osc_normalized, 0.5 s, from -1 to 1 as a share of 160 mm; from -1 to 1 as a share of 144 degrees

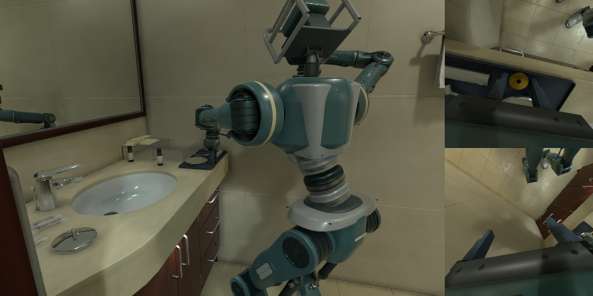R 293 -296 319, 0 0 -100, 0 100 0, 110. L 598 16 16, 0 0 -100, -67 74 0, 45. Base. Camera -487 660 406, 81 -53 -25, -55 -84 -2

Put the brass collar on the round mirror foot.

[0.000, 0.000, 0.000, 0.000, 0.000, 0.000, -1.00, -0.002, -0.003, -0.002, 0.000, 0.000, 0.000, 0.50, 0.000, 0.000, 0.000]
